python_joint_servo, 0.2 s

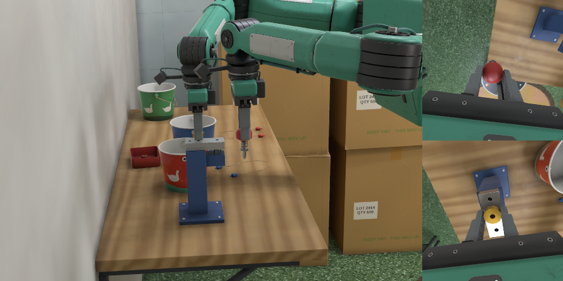R joints 98 26 -103 92 -83 80 -105, 618 -87 225, 1 0 -100, -19 -98 0, 28. L joints 99 37 -93 105 -83 90 -123, 562 142 292, -1 0 -100, -18 -98 0, 34. Torso joints 688. Base. Camera 942 1497 734, -21 -93 -31, -97 23 -3
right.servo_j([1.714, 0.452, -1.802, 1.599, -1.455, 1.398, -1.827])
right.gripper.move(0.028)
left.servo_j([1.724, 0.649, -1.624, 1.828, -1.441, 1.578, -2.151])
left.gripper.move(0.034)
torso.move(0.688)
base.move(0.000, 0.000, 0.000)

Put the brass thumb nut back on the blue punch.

right.servo_j([1.719, 0.452, -1.820, 1.602, -1.450, 1.377, -1.336])
right.gripper.move(0.000)
left.servo_j([1.721, 0.649, -1.626, 1.828, -1.444, 1.575, -2.151])
left.gripper.move(0.024)
torso.move(0.690)
